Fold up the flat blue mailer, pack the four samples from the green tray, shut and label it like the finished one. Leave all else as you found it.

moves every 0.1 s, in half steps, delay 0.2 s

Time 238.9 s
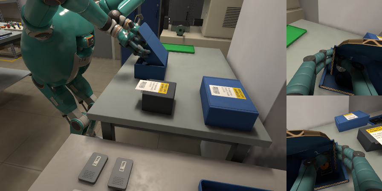C533 R507565446585546476466515407000t500494645i512508646m488509647e435504397 L516565492588546490496485401000t500505645i512492646m488489647e502508556

R504502502496498501500t500508497i500490496m500494498
R503502503496496501500t500501500i500500501m500499500
R503502503497496503500t500499500i500501500m500501500 Li500519490
R501500502501494504500t500497499i500502499m500503499
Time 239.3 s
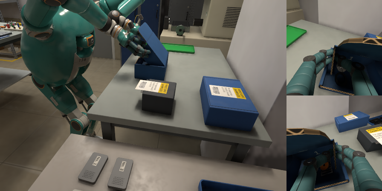C533 R507565446586546476467514407000t500493645i512509646m488509647e435504397 L516565492588546490496485401000t500505645i512492646m488489647e502508556

R499498498503490507500t500496499i500502499m500503499e476490486
R495494497505486509500t500491500i500506499m500507499
R491490495511476514500t500483501i500515499m500516499
R487488490518468519500t500478501i500521499m500521499
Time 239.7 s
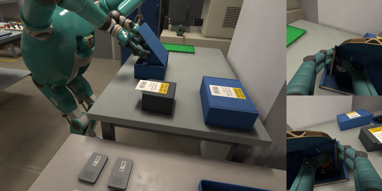C533 R506565446585551484473514405010t500488644i512515647m488516647e430502394 L516565492588546489496485401000t500505645i512493646m488489647e502508556

R483482483526462520500i500518500m500521498
R482482481535462521500i500508501m500509500
R488484476534470519500m500500501
R496488473527478514500i500499500m500496501
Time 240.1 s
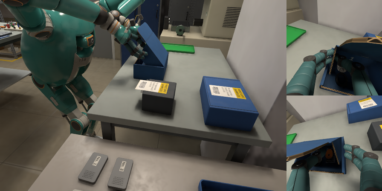C533 R502562444576563516495531405051t500467646i512534646m488537646e409504382 L516565492588546489496485401000t500506645i512493645m488489647e502508555

R497492471524484514500t500499500
R498492466521488519500i500499500m500498500e477524485
R498488463519490523500e490532485
R497486461520490528500e500532487
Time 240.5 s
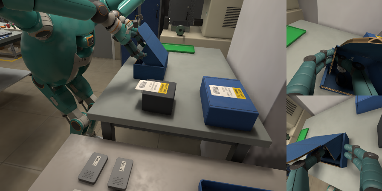C533 R501559438565566538502548412050t500466645i512533646m488534647e400507379 L516565492588546489496485401000t500506645i512493645m488489647e502508555

R495476465520492531500e509516495
R491438479513496538500e526488510
R489402496506500546500
R492390519502504550500
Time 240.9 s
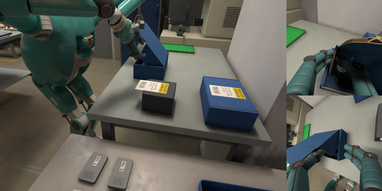C533 R500551430546574550493559419050t500466645i512533647m488533647e402510378 L516565492588546490496486401000t500506645i512493645m488489647e502508555

R501398540499504550500
R522432572502502547500e600448573
R541468598506500542500
R550486606506500539500
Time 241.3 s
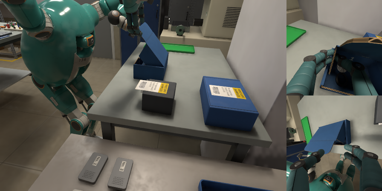C533 R500531439517584551471554421050t500466645i512533647m488533647e420499390 L516565492588546490496486401000t500506645i512493645m488489647e502508555

R550490606506502536500
R545494610507502531500
R538500611505500522500e571504597
R526508602
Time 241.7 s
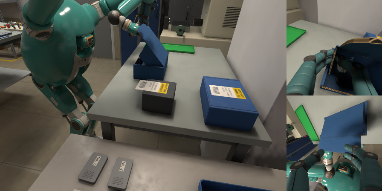C533 R509528463494583555457547423050t500466645i512533647m488533647e443498411 L516565492588546490496486401000t500506645i512493645m488489647e502508555

R514512587498500501500
R494518556494500499500
R481518531490498498500
R485512510
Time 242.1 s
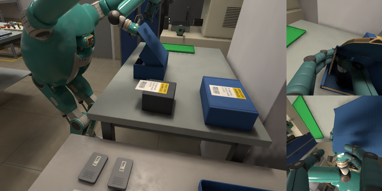C533 R512531482489584554455544422050t500466645i512533647m488533647e450498423 L516565492588546490496486401000t500506645i512494645m488489647e502508555

hold
hold
hold
R496502498500502500500 Lt500489495i500512495m500510496
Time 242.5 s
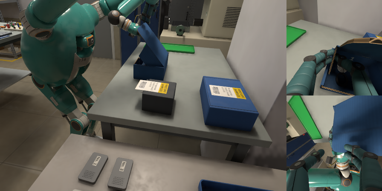C533 R510533484490585551456542421050t500466645i512533647m488533647e449497423 L516565492588546490496486401000t500506645i512494645m488489647e502508555

R490504498 Lt500497499i500503499m500503499
R489504496500502500500 L499500496501506502500t500501500i500499500m500499500
R491504495500504500500 L498500491503512503500t500502500i500498500m500498500
L496498495501516507500t500503500i500497500m500497500
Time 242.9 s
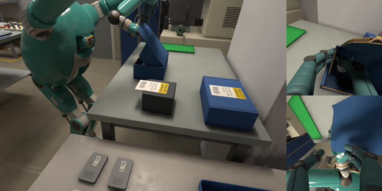C533 R508533483491585551455542421050t500466645i512533647m488533647e448496420 L516565492588546488494486401000t500507645i512492646m488487647e502508556

R497500500 L494494499499518511500t500505500i500496500m500497500
L492490509495524517500t500514500i500487500m500489499
L490486516490532523500t500516500i500486500m500488499
L489484522483538529500m500492499
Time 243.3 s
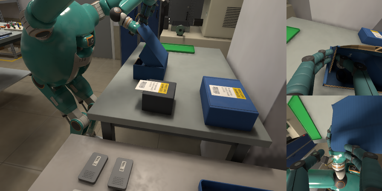C533 R507533483491585551454542422050t500466645i512533647m488533647e447496419 L514564491581553475481484403012t500514645i512486646m488482647e501507567

L493482526476540534500m500497500
L502484537475536536500
L509486546475528539500
L516488549480518542500
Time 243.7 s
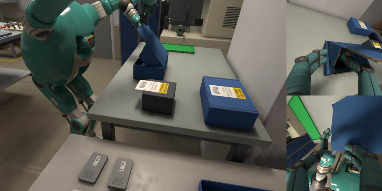C533 R507533483491585551454542422050t500466645i512533647m488533647e447496419 L512561497555564447462462415033t500526645i512476646m488475646e492511601

L519490549486512543500
Rm500501500 L518492542486504547500
L513500526487492554500
L509508511488480558500
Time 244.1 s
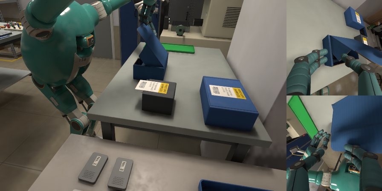C533 R507533483491585551454542422050t500466645i512533647m488532647e447496419 L516559507528570434472440425033t500526645i512475646m488475647e479515618

L506512501488474558500
L503514497490472557500e510498490
L503516497490472557500
L503514497490472557500
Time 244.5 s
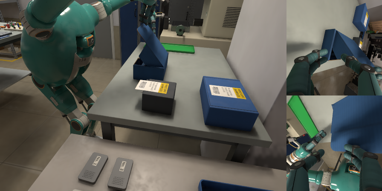C533 R507533483491585551454542422050t500466645i512533647m488532646e447496419 L517561508508571430515430430033t500526645i512475646m488475647e481516617

Rm500502500 L504516499490472557500
L506516498490470557500
L508518494491470556500
L508518488494470556500
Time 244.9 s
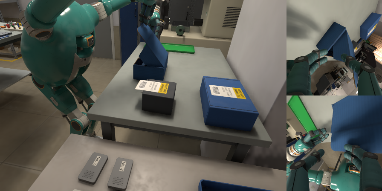C533 R507533483491585551454542422050t500466645i512533647m488533646e447496419 L518564507494566425559441444033t500526645i512475646m488475647e483518615

L511520486497470557500
L514522486498470555500
L513520484497472551500e518502481
L511518486498476545500e516502482
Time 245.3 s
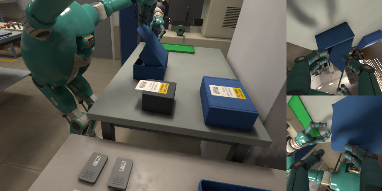C533 R507533483491585551454542422050t500466645i512533647m488533646e447496419 L520568504485559421589473463033t500526645i512475646m488475647e487520612

Rm500501501 L510512490498480535500
L505510493499486524500
Rm500499500 L503504497
hold
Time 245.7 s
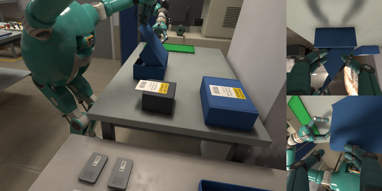C533 R507533483491585551454542422050t500466645i512532647m488534647e447496419 L522571502481553417597499478033t500526645i512475646m488475647e490521609

Ri500501500 L500500500500500500500
hold
Lt500503501i500497501m500498501
Lt500519503i500481503m500482503
Ri500501500 Lt500546499i500456500m500459500
Lt500561487i500443492m500438488
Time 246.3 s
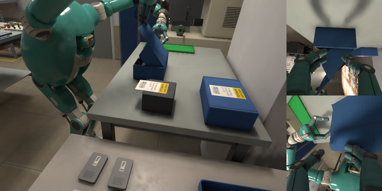C533 R507533483491585551454542422050t500466645i512533646m488533647e447496419 L522571502481553417598500478044t500531647i512470648m488470648e490521609

Lt500554479i500444481m500444481
Lt500533481i500463482m500464482
Li500480487m500482488
Lt500508493
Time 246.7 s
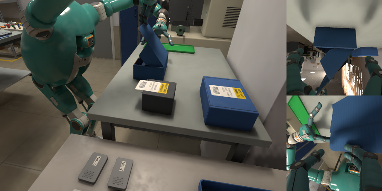C533 R507533483491585551454542422050t500466645i512533646m488533647e447496419 L522571502481553417598500478126t500594632i512405635m488405634e490521609

Lt500505495
Ri500502501 Lt500502498
L499504496i500500499
L496516485
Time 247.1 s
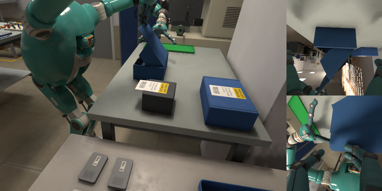C533 R507533483491585551454542422050t500466645i512533646m488533647e447496419 L522571502481553417598500478126t500602626i512398629m488398629e490521609

L494530474500498500500
L494540464
L493544462
Ri500502500 L494540467
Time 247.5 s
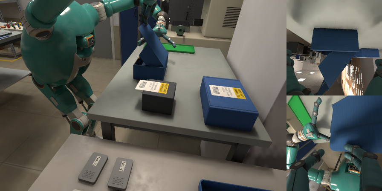C533 R507533483491585551454542422050t500466645i512533647m488533647e447496419 L521577496482553417598500479126t500602626i512398629m488398629e493523605

L496532473500498500500
L495524478
L496518485
hold
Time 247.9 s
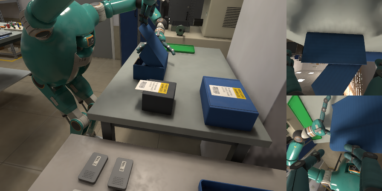C533 R507533483491585551454542422050t500466645i512533647m488533647e447496419 L520585490483553417598500480126t500602626i512398629m488398629e497527600

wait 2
Ri500501500
Lt500493506i500508505m500508505
Lt500488510i500513508m500513508
Lt500488510i500513509
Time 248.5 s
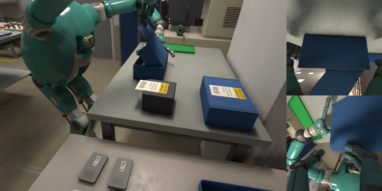C533 R507533483491585551454542422050t500466645i512533647m488533647e447496419 L519586489483553417598500480126t500602626i512399629m488398629e497527600

Lt500487510i500512508m500510507
Lt500487509i500512508m500511507
Lt500499500i500514508m500507505
Lt500495502i500503501m500506503
